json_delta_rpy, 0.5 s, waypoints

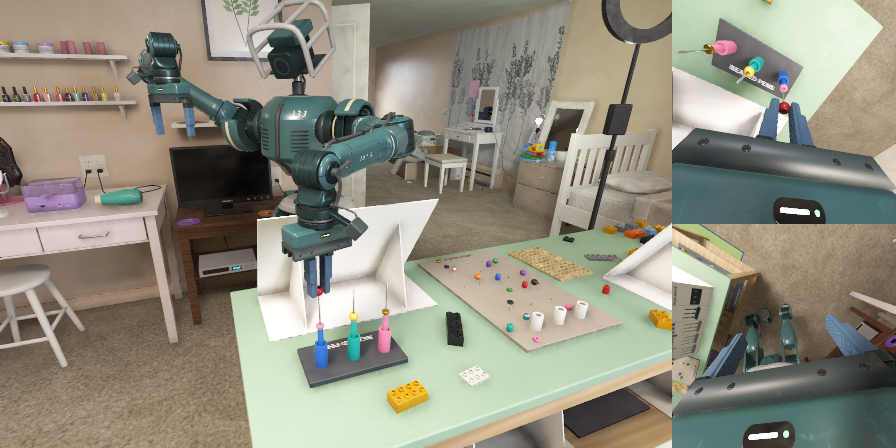R 377 -177 404, 0 0 -100, 0 -100 0, 110. L 595 392 181, 0 -1 -100, 88 -48 0, 15. Base. Camera 1072 675 504, -83 -43 -35, -46 89 -1

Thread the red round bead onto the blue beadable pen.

{"right": {"position": {"x": 0.0, "y": -0.1, "z": 0.0}}, "left": {"position": {"x": -0.1, "y": 0.2, "z": -9.2}, "rotation": {"roll": 0.1, "pitch": 0.0, "yaw": 0.0}, "grip": 0.00}}
